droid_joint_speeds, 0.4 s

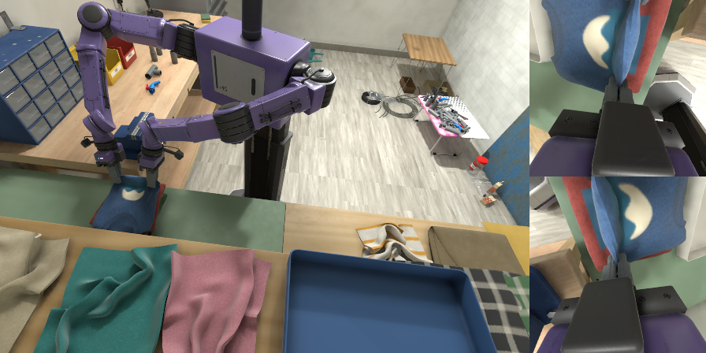R joints 118 58 30 110 -78 -38 -62, 492 -284 891, 24 21 -95, 86 40 31, 7. L joints 91 -18 62 74 -80 -76 54, 439 -169 890, 33 0 -94, -86 -40 -31, 8. Torso joints 827. Base. Camera 794 460 1686, -58 -29 -76, -51 86 6

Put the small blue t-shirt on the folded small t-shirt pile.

[-0.06, 0.01, -0.03, 0.00, -0.11, 0.07, 0.03, 0.96, -0.15, 0.00, 0.05, -0.03, -0.13, -0.08, 0.04, 0.94, 0.001, 0.000, 0.000, 0.000]
